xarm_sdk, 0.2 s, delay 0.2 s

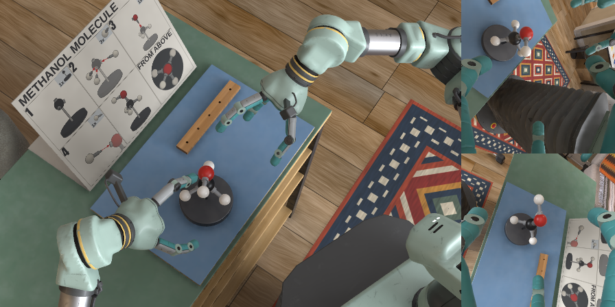R 482 6 286, -5 71 -71, 97 19 12, 130, tips 0 -73 147, 63 36 147, -63 36 147. L 424 212 298, 12 -73 -67, 22 -64 73, 124, tips 0 70 147, 59 -34 147, -62 -36 148. Base. Camera 35 392 1444, 34 -26 -91, -56 -83 3
right.set_servo_cartesian([482.5, 6.1, 286.0, 170.2, -44.2, 108.2])
right.set_gripper_position(776)
right.move_thumb(0.0, -73.5, 147.2)
right.move_index(62.9, 36.3, 147.3)
right.move_middle(-62.8, 36.4, 147.3)
left.set_servo_cartesian([424.0, 212.2, 297.6, 132.6, 4.9, 14.0])
left.set_gripper_position(743)
left.move_thumb(0.0, 69.9, 147.0)
left.move_index(59.4, -34.3, 147.5)
left.move_middle(-62.3, -35.7, 147.6)
base.move(0.0, 0.0, 0.0)

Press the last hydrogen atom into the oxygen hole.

right.set_servo_cartesian([480.2, -0.7, 294.6, 170.4, -44.3, 108.2])
right.set_gripper_position(850)
right.move_thumb(0.0, -82.5, 146.6)
right.move_index(70.7, 41.2, 146.2)
right.move_middle(-70.8, 40.7, 146.2)
left.set_servo_cartesian([420.5, 218.3, 306.1, 132.6, 5.1, 13.8])
left.set_gripper_position(850)
left.move_thumb(0.0, 82.9, 146.9)
left.move_index(70.7, -40.9, 146.4)
left.move_middle(-70.4, -40.7, 147.3)
base.move(0.1, 0.1, 0.0)
